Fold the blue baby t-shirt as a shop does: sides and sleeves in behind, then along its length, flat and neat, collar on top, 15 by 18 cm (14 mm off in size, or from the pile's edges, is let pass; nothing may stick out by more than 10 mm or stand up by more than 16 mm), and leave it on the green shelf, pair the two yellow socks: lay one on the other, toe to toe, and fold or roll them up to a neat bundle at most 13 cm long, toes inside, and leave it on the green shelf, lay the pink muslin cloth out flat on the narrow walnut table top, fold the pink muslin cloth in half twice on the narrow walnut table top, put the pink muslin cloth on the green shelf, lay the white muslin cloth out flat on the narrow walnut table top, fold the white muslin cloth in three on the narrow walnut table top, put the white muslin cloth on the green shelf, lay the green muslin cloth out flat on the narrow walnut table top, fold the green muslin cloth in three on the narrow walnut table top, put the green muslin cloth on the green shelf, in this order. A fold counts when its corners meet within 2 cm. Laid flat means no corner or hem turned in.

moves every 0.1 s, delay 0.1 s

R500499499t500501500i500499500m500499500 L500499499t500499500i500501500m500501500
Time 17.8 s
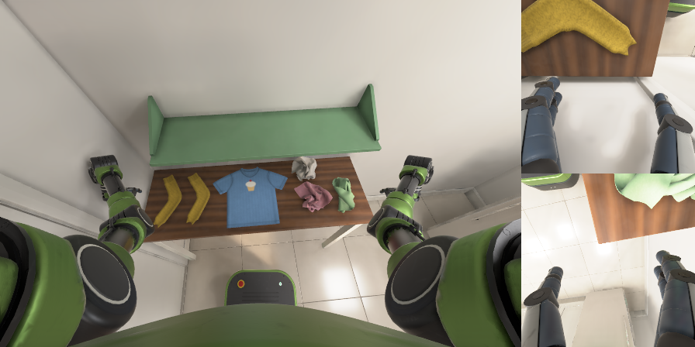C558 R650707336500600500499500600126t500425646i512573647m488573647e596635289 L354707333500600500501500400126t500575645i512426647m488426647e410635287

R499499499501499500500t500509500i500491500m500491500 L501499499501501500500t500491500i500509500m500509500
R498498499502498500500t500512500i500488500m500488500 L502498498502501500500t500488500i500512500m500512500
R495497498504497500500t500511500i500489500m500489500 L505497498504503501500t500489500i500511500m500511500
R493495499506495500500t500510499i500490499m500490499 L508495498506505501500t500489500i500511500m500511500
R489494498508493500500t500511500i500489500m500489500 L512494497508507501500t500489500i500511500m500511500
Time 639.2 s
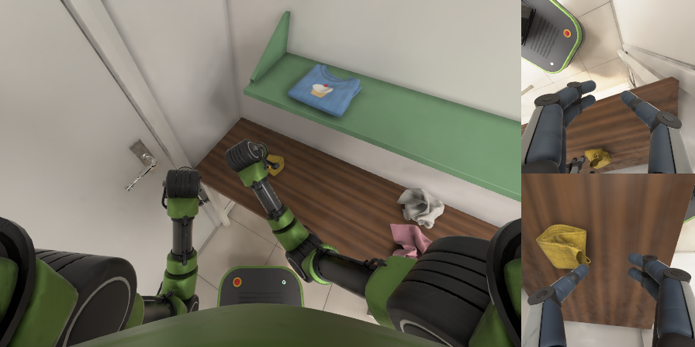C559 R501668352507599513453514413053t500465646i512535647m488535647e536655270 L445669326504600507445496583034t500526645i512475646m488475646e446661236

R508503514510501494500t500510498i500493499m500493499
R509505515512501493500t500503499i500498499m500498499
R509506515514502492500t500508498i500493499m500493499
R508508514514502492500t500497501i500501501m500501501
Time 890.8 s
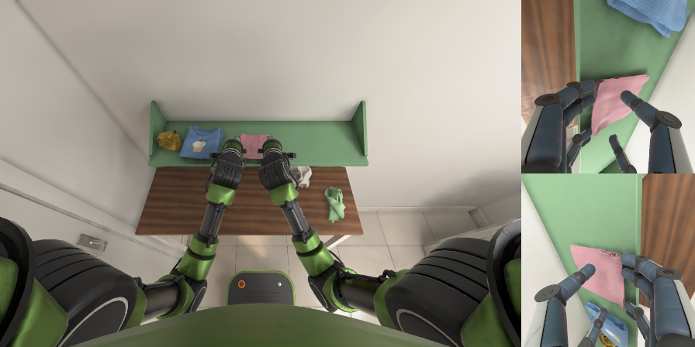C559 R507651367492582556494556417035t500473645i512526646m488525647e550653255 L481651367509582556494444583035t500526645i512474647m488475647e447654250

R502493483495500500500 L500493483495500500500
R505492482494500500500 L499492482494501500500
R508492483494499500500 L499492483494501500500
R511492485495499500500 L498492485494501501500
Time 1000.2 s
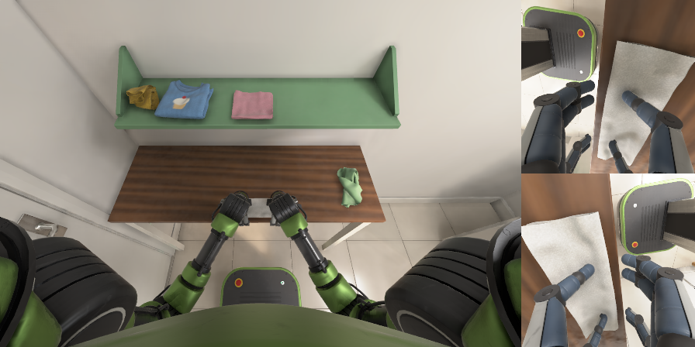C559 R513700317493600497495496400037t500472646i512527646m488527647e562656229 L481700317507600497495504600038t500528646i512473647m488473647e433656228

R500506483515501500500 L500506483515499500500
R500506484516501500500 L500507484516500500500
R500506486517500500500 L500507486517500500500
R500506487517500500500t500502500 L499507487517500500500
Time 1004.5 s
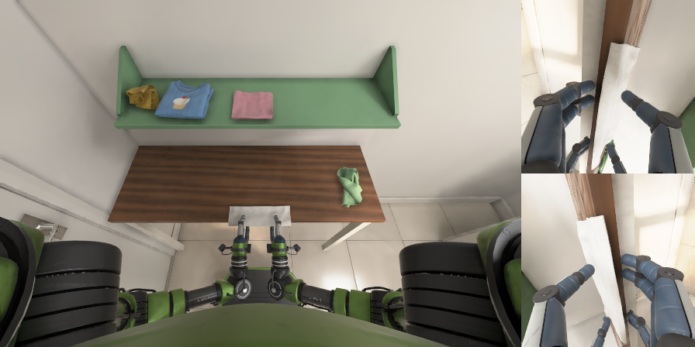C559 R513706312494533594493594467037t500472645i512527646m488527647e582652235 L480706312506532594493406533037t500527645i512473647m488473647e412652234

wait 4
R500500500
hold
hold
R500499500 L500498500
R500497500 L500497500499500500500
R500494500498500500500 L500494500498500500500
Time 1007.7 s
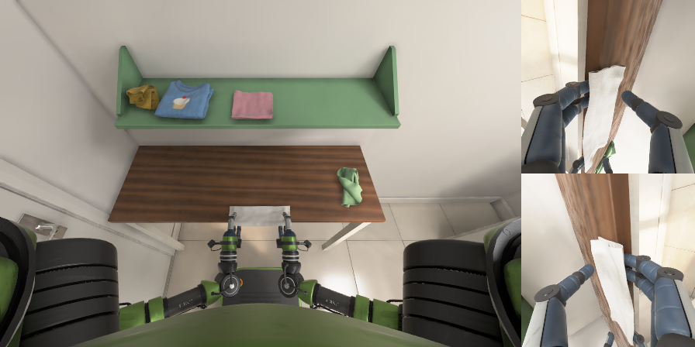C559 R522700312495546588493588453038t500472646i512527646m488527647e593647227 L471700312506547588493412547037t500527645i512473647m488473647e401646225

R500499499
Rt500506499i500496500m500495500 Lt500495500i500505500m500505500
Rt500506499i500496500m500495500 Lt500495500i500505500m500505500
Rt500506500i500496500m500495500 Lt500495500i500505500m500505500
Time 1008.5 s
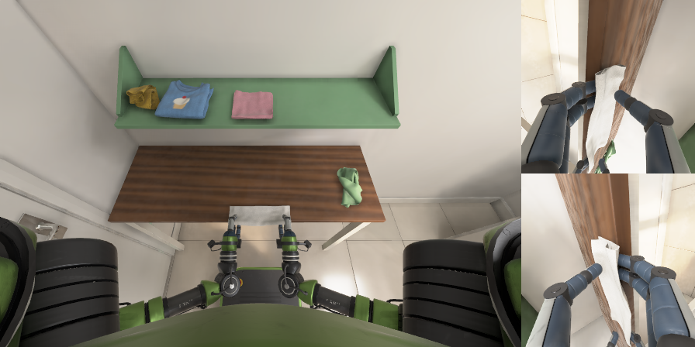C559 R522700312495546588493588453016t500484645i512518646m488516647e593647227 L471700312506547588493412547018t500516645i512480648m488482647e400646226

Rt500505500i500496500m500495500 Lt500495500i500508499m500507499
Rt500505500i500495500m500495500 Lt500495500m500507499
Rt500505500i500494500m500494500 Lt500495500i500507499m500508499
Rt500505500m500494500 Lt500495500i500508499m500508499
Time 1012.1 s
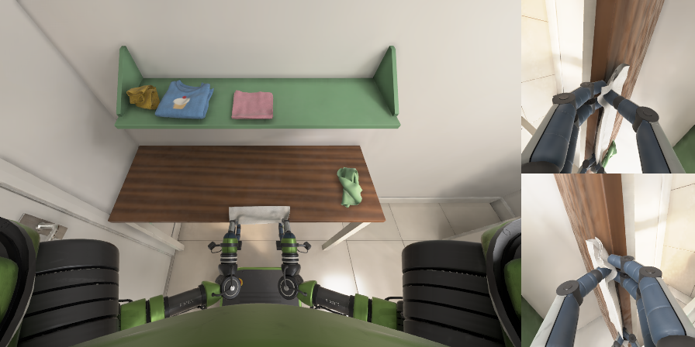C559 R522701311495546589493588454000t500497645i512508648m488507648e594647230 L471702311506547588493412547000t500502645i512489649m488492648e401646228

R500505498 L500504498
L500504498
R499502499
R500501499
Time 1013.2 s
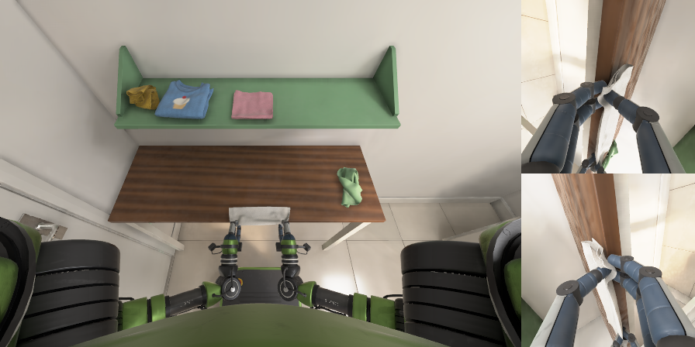C559 R522703310495546588493588453000t500497645i512508648m488507648e593647230 L472703310506547588493412547000t500502645i512489649m488492648e400646229

R500491499498500500500 L500491499498500500500
R500487499497500500500 L499487499497500500500
R501482501494500500500 L499482501494500500500
R500478504492499500500 L499478504492500500500
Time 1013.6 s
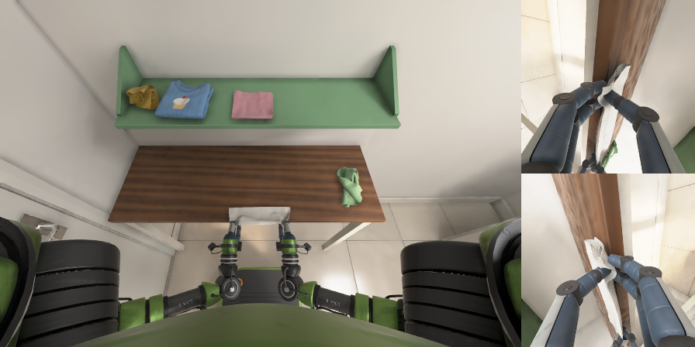C559 R522700310495549587493587451000t500497645i512508648m488507648e595646229 L471700310506549587493413549000t500502645i512489649m488492648e398645228

R501474507490499500500 L500474507490501500500
R500471510489499500500 L500471510489501500500
R500469512489500500500 L500469512490501500500
R500469514490500500500 L500469514490501500500
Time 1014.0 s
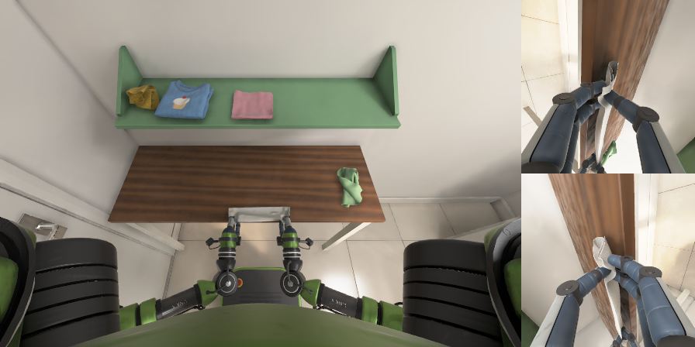C559 R522693312494558581493581442000t500497645i512508648m488507648e597644222 L471693312506558581493419559000t500502645i512489649m488492648e398643220

R500469516491500500500 L500470516491500500500
R500470517492499500500 L500470517491500500500
R501471518492499500500 L500470518492500500500
R501471519492499500500 L500471519492501500500
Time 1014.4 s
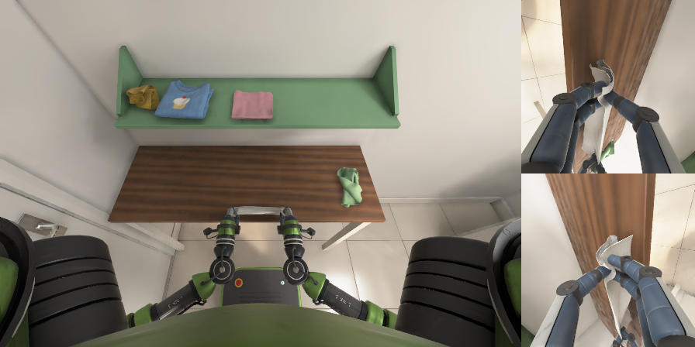C559 R522683317494567574494574433000t500497645i512508648m488507648e592644214 L471684317506567574493426567000t500502645i512489649m488492648e403643212

R500471519493500500500 L500471519494501500500
R500471519495500500500 L500472519495501500500
R500472519496499500500 L500472519496500500500
R500473519496499500500 L500472519496500500500
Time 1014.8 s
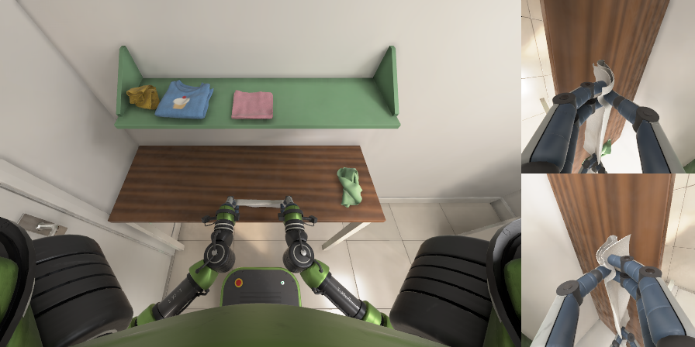C559 R522674324494572569494568427000t500497645i512508648m488507648e584646211 L471674324506572569494432573000t500502645i512490649m488492648e411645209

R501475518496500500500 L500474518496500500500
R500477517497500500500 L500477517497501500500
R500480515497500500500 L500480515497501500500
R500483512 L500484512
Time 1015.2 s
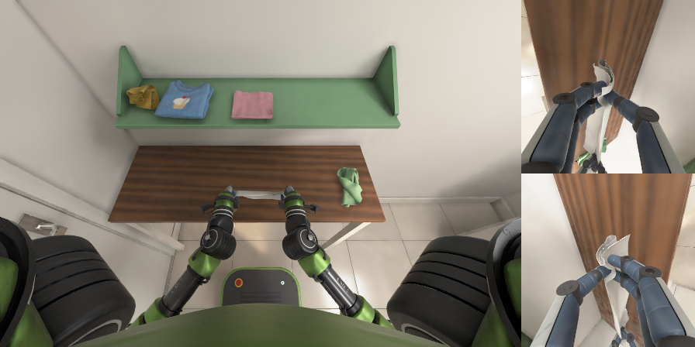C559 R522667328494575566494566425000t500497645i512508648m488507648e577649212 L471667329506575566494434575000t500502645i512490648m488492648e418648210

R500487509 L500487509498500500500
R500491506499500501500 L500492506
hold
L500497502
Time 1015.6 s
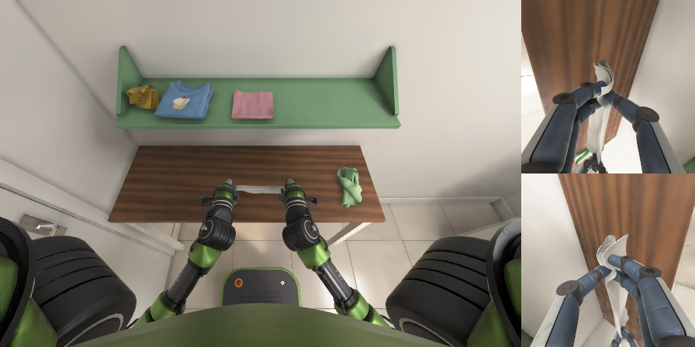C559 R522663331494576565494564424000t500497645i512508648m488507648e574650214 L471663331506576564495436577000t500502645i512490648m488492648e421650212

hold
hold
hold
hold
R500500500 B500498500
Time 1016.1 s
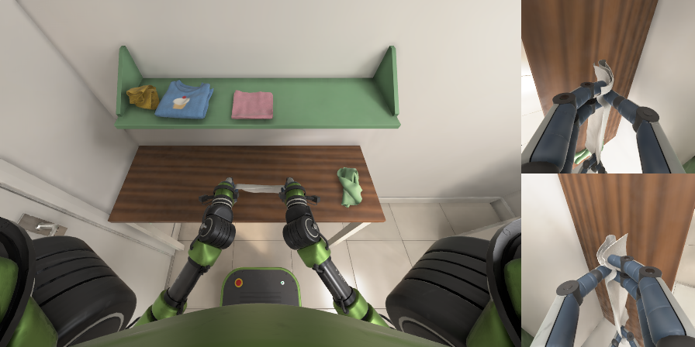C559 R522663332493576564494564424000t500497645i512508648m488507648e574650214 L471663332506576564494436577000t500502645i512490648m488492648e422650213

B500491500
R501500500 B500478500
R503500500500500500500 B500463501
B500451501
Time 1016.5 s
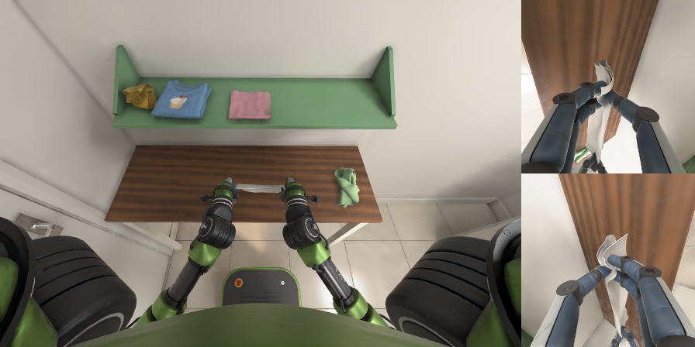C559 R533662334493576564495564424000t500497645i512508648m488507648e584649216 L482662334506576564494436576000t500502645i512490648m488492648e432649214

B500443500
B500439500
L499500499 B500438501
B500442501
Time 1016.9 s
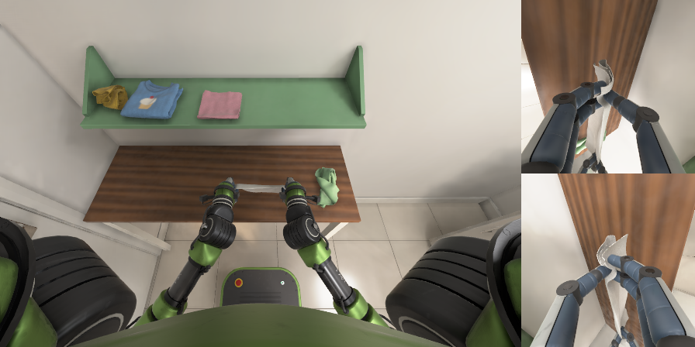C558 R529662334494576564493564424000t500497645i512508648m488507648e580650216 L479662334507576564495436577000t500502645i512490648m488492648e428649215

B500449501
B500459500
B500471500
B500485500
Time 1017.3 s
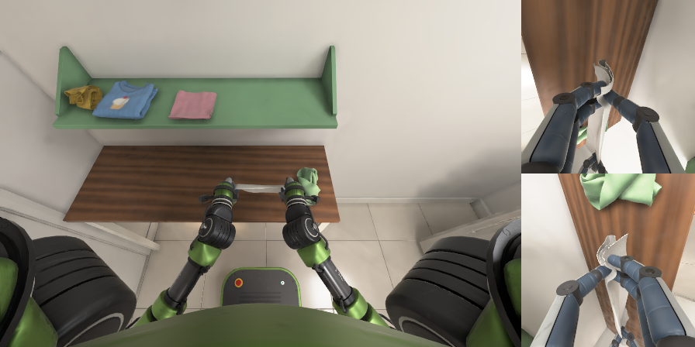C558 R524660335494576564493564424000t500497645i512508648m488507648e573647217 L474660336507576564495436577000t500502645i512490648m488492648e421647217

hold
hold
hold
hold
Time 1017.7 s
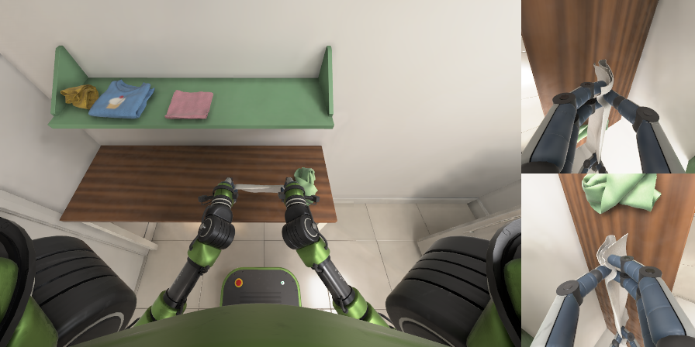C558 R523666335494576564494564424000t500497645i512508648m488507648e576653217 L473666335506576564494436577000t500502645i512490648m488492648e424653215

hold
hold
hold
hold
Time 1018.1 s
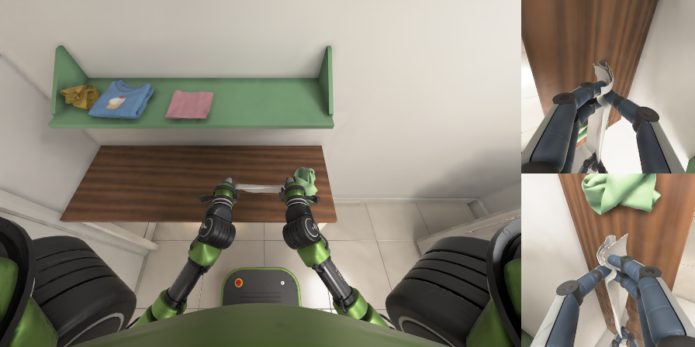C558 R524666335493576564494564424000t500497645i512508648m488507648e576653217 L474666335506576564494436577000t500502645i512490648m488492648e424653215

hold
R500498500 L500498500
R500495500e500495500 L500495500e500495500
R501489500e500489500 L500489500e500489500
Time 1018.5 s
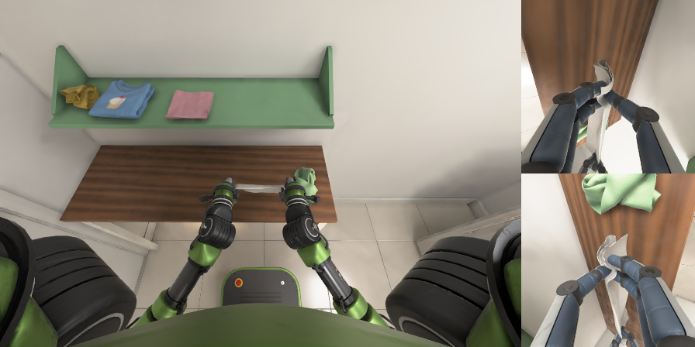C558 R521659335494576564493564424000t500497645i512508648m488507648e572647217 L471659336507576564495436577000t500502645i512490648m488492648e420647217

R500483499e500482500 L500483499e500482499
R500476499e500477500 L500476499e500477500
R500470499e500474501 L500470499e500474501
R500466499e499473501 L500466499e501473501
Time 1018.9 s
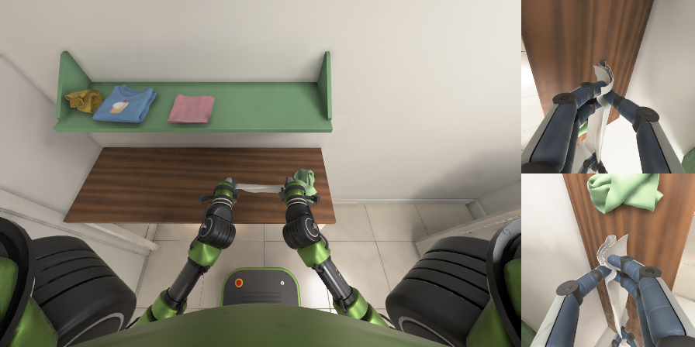C558 R521658334493576564494564423000t500497645i512508648m488507648e574648217 L471658333506576564494436576000t500502645i512490648m488492648e422647214

R500467500e499473501 L500467499e501473501
R500470500e499473501 L500470500e500473500
R500471500e500472500 L500471500e500472500
R500471499e500471500 L500471500e500471500
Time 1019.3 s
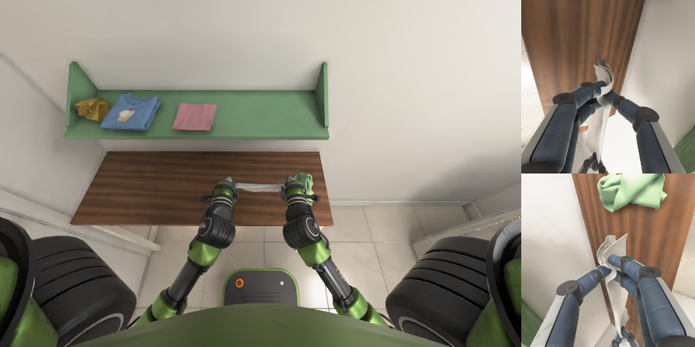C559 R524657335494576564494564424000t500497645i512508648m488507648e575647218 L474657335507576564495436577000t500502645i512490648m488492648e424647216

R500472499e500471499 L500472499e500471499
R500472499e500471500 L500472499e500471500
R500471499e500471500 L500471499e500471500
R500472500e500471500 L500472500e500471500
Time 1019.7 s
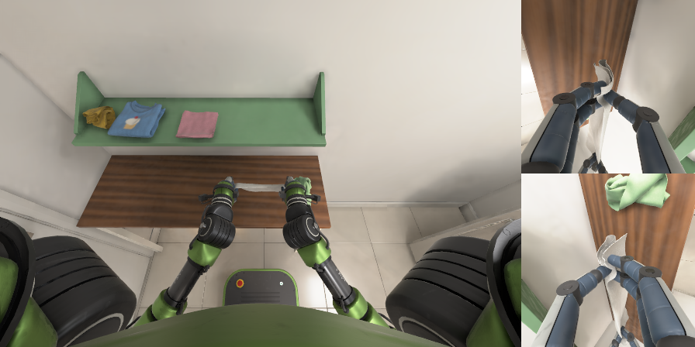C558 R529656333493576564495564423000t500497645i512508648m488507648e582646217 L479656333506576564493436577000t500502645i512490648m488492648e431645213

R500471500e500471500 L500471500e500471500
R500471500e500471500 L500471500e500471500
R500471499e500471500 L500471499e500471500
R500471499e500471499 L500471499e500471499
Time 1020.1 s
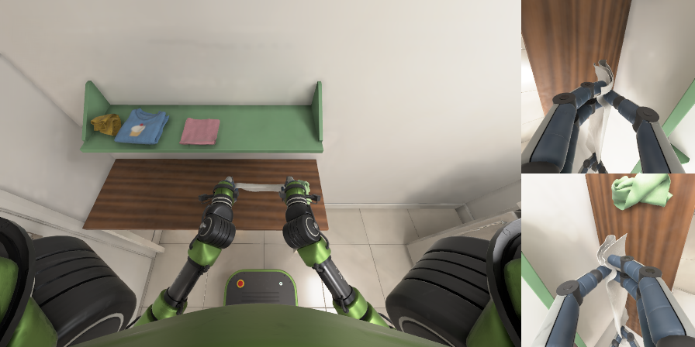C558 R523656334494576564494564424000t500497645i512508648m488507648e574646217 L473656335507576564495436577000t500502645i512490648m488492648e423646216

R500471499e500471499 L500471499e500471499
R501471499e500471500 L500471499e500471500
R501471500e500471500 L500471500e500471500
R500471500e500471500 L500471500e500471500
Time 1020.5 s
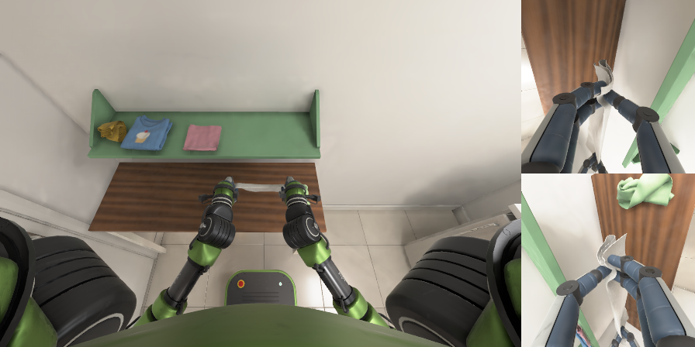C559 R525657328494576564493564424000t500497645i512508648m488507648e575646210 L475657329507576564495436577000t500502645i512490648m488492648e424646210

R500472500e500471500 L500472500e500471499
R500475499e501471499 L499475499e499471499
R500480499e501473498 L499480499e499473498
R500487499e501481499 L500487499e499481498
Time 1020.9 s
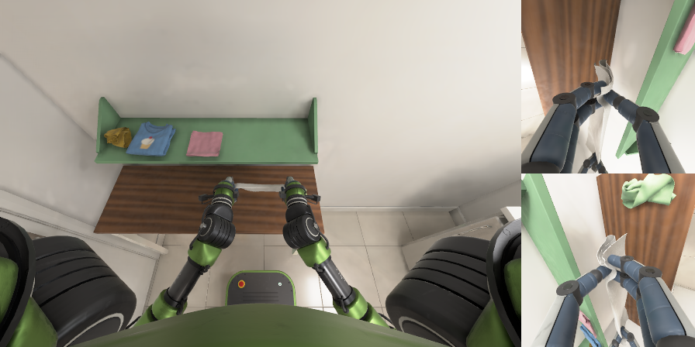C558 R523659332493576564494564423000t500497645i512508648m488507648e575647215 L472658332506576564494436577000t500502645i512490648m488492648e423646213

L500493499
hold
hold
hold
hold
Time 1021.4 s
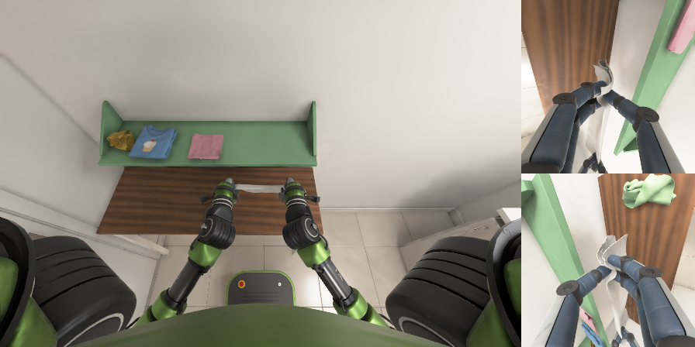C559 R528664332494576564493564424000t500497645i512508648m488507648e578652214 L477664333507576564495436577000t500502645i512490648m488492648e426651214

R500495500 L500496500
R500492500499501500500 L500492501499500500500
R499485502497501501500 L499486502497499499500
R499480503496502501500 L499480504496498499500
R498474507494503501500 L498474507494497499500
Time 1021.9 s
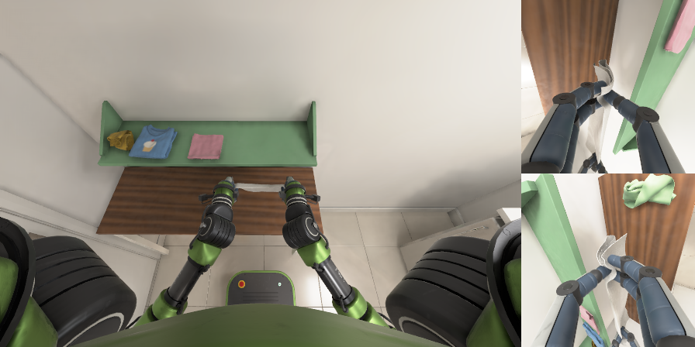C559 R528662332494577563492563423000t500497645i512508648m488507648e577653216 L477662333507577563495437578000t500502645i512490648m488492648e428652216

R498469509493503501500 L498469510493497499500
R498466513492503501500 L498466513492497499500
R498464517491503501500 L499465517491497499500
R498465523491503501500 L499464523491498499500
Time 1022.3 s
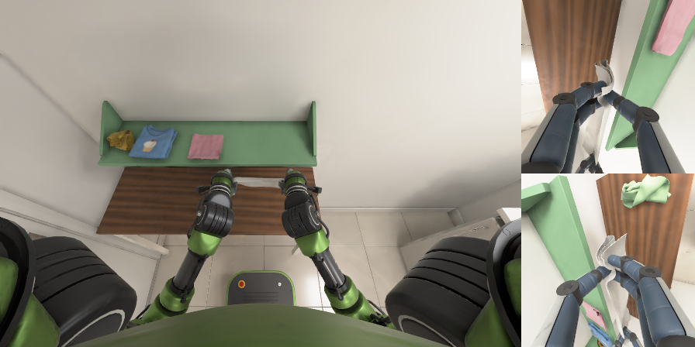C559 R527652335496582558489557419000t500497645i512508648m488507648e568657227 L477652336506582557491443582000t500502645i512490648m488492648e436656226

R499465528491501500500 L500465528492499499500
R500469533492500500500 L500468534492500500500
R501472537492500500500 L500472537493500500500
R501479539493500500500 L500479539493500500500
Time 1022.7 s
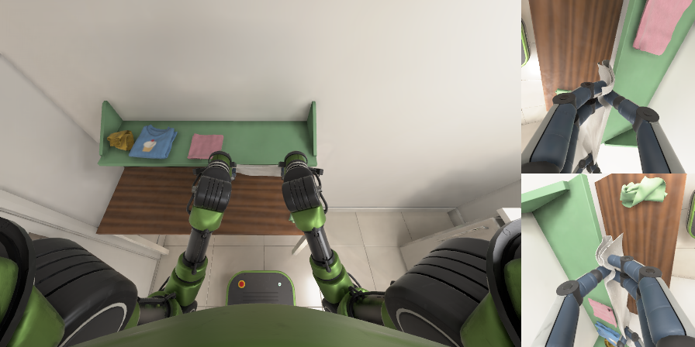C559 R527641346496587549487548413000t500497645i512508648m488507648e556659246 L477641347506587549490452587000t500502645i512490648m488492648e448659246

R501485541495500500500 L500485540494500500500
R501491541496500500500 L500491541
R501494541497500500500 L500493542497500500500
R501495542497500500500 L501495542497500500500
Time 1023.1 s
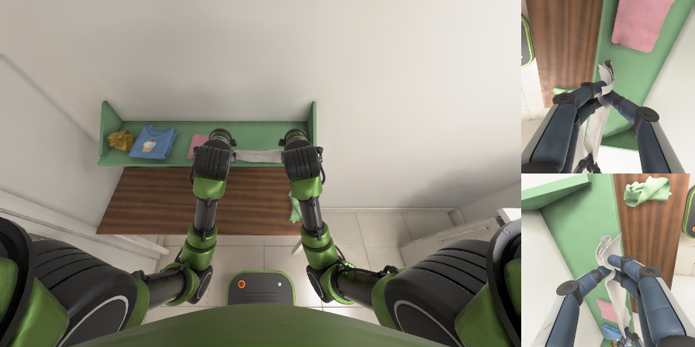C558 R527634359495590544488543411000t500497645i512508648m488507648e550652264 L476634360506590544489457589000t500502645i512490648m488492648e455652264

R500496544497500500500 L500496544497500500500
R500497545 L500497545497500500500
R500497545498500500500 L500498545
R501498545498500500500 L500498544498500500500
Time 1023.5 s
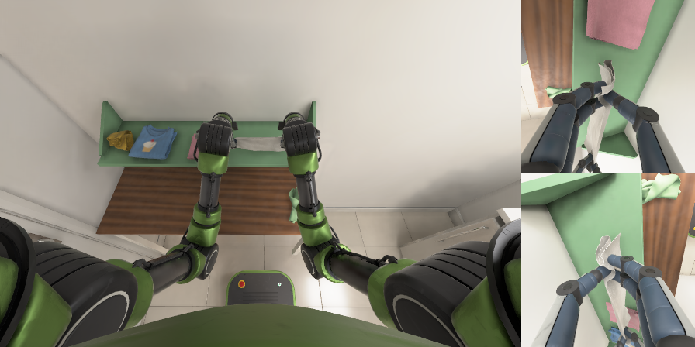C559 R528637373496591540487540409000t500497645i512508648m488507648e547652275 L477637374506591540490460591000t500502645i512490648m488492648e457653276

R501498544498500500500 L500499543498500500500
R501500543 L500500543
R500502543499500500500 L501502544499500500500
R500505543 L500505543
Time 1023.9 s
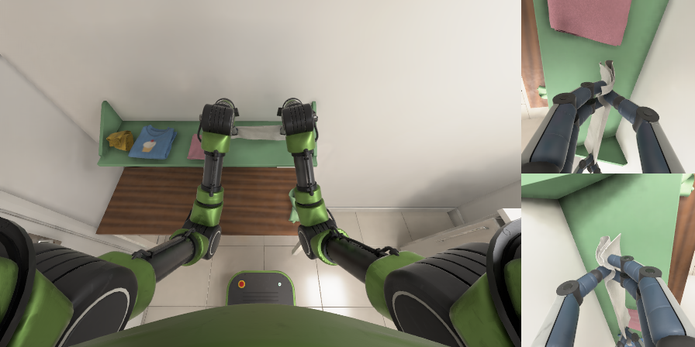C558 R527633390496592538488537408000t500497645i512508648m488507648e546643288 L477633390505592538489463592000t500502645i512490648m488492648e459643288

R501507543 L500507543
R501508539500500500500 L500508539500500500500
R501509535 L500509535
R500509528 L500509528500500500500
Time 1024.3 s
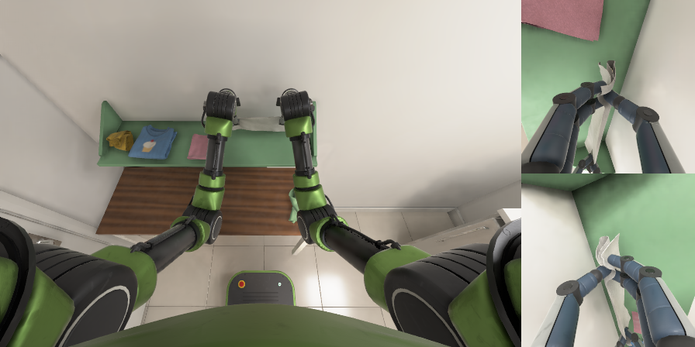C558 R527636403496593537488536408000t500497645i512508648m488507648e545638295 L477636403505593537489463592000t500502645i512490648m488492648e460639296

R500510522 L500510522
R500509515 L500508516
R500506511 L500506510
R500503506 L500503506
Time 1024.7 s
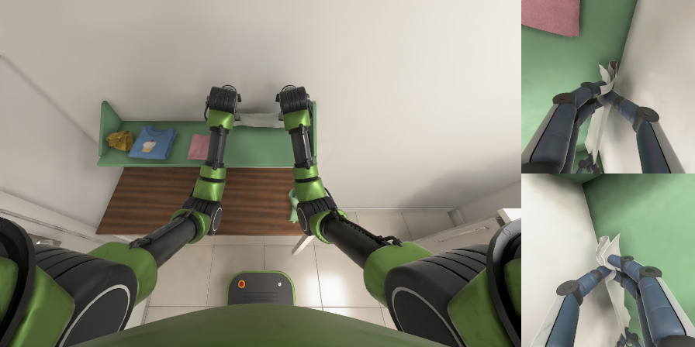C558 R527639409496593537488537408000t500497645i512508648m488507648e545636298 L477639410505593537489464593000t500502645i512490648m488492648e460636299

R500501502500500500500
hold
hold
hold
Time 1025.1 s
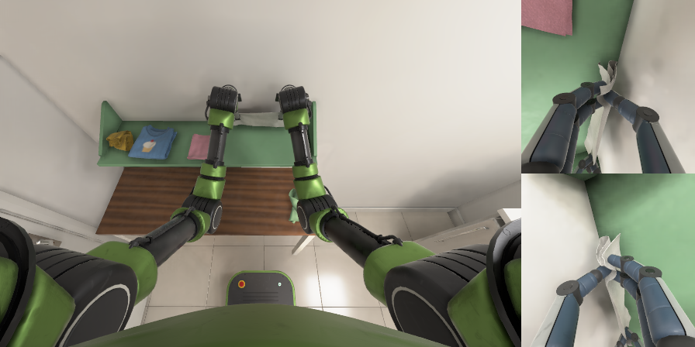C558 R527640410496593537488537408000t500497645i512508648m488507648e545636299 L477640411505593537489463592000t500502645i512490648m488492648e460636299

hold
L500499498
R500499498 L500499497
hold
hold
hold
R501499498
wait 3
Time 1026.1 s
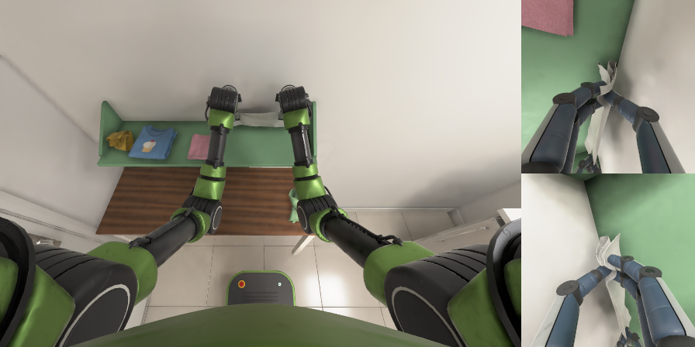C558 R527640410496593537488537408000t500497645i512508648m488507648e545636299 L477640410505593537489463592000t500502645i512490648m488492648e460636299

R500500498 L500500499
R500502498 L500501498
R500504498 L500504498499500500500
R500506499499500500500 L500505498
R500506498 L500507498
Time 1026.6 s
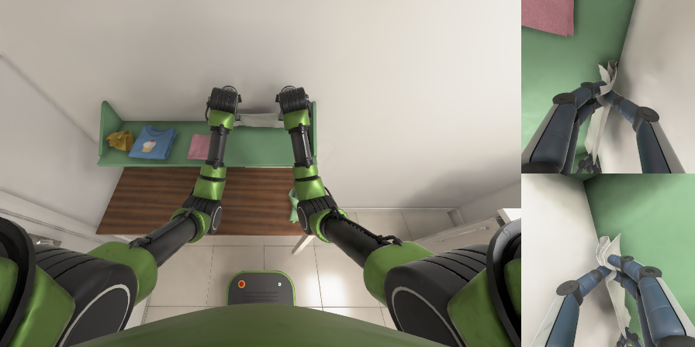C558 R527641410496593537488536408000t500497645i512508648m488507648e545636298 L477641410505593537489464593000t500502645i512490648m488492648e460637299

R500507497 L500507497499500500500
R500506493499500500500 L500506493
R500505488 L500505488
R500504485500500500500 L500504485
